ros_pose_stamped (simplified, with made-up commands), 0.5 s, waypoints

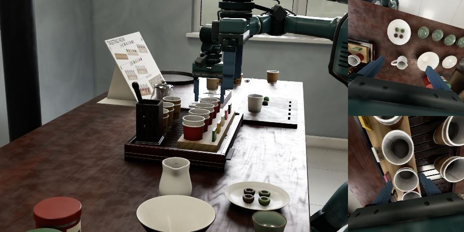R 518 -124 128, -1 0 -100, 100 0 -1, 73. L 381 387 301, 0 0 -100, 0 100 0, 110. Base. Camera 264 1299 476, 24 -93 -27, -97 -26 2
right_pose: {position: {x: 0.5179, y: -0.1238, z: 0.1276}, orientation: {x: -0.706, y: -0.709, z: 0.004, w: 0.000}}
right_gripper: {position: 0.0731}
left_pose: {position: {x: 0.3810, y: 0.3870, z: 0.3010}, orientation: {x: 0.000, y: 1.000, z: 0.000, w: 0.000}}
left_gripper: {position: 0.1100}
base: {forward: 0.0000, left: 0.0000, turn_left: 0.000}

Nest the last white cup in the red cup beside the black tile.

right_pose: {position: {x: 0.4884, y: -0.1973, z: 0.1619}, orientation: {x: -0.706, y: -0.708, z: 0.003, w: 0.000}}
left_pose: {position: {x: 0.3808, y: 0.3870, z: 0.3009}, orientation: {x: 0.000, y: 1.000, z: 0.000, w: 0.000}}
base: {forward: -0.0001, left: -0.0001, turn_left: 0.000}
